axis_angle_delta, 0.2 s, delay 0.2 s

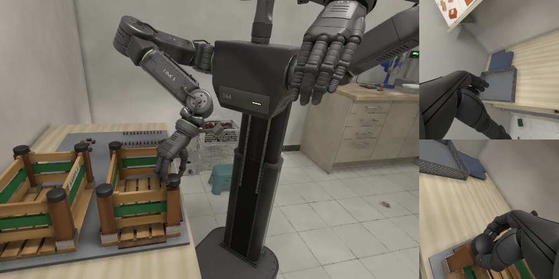R 469 2 211, 2 2 -100, 99 -17 2, 34, tips 13 17 104, 21 64 105, 5 63 105, -8 36 47, -18 34 43. L 491 289 499, 0 0 -100, -100 0 0, 81, tips 13 10 103, 18 -89 104, 3 -90 105, -11 -90 102, -24 -88 86. Base. Camera 857 371 570, -75 -51 -42, -58 81 7

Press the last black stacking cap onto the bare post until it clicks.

right position: 0.0 0.0 -1.0; rotation: 0.77 -0.64 -0.02 0.5; gripper: 1.9; thumb: 0.1 1.3 -0.3; index: -0.1 -0.7 -0.1; middle: 0.0 -0.7 -0.2; ring: 0.0 0.0 0.0; little: 0.1 -0.1 0.1
left position: 0.0 0.0 0.0
base: 0.0 0.0 0.0
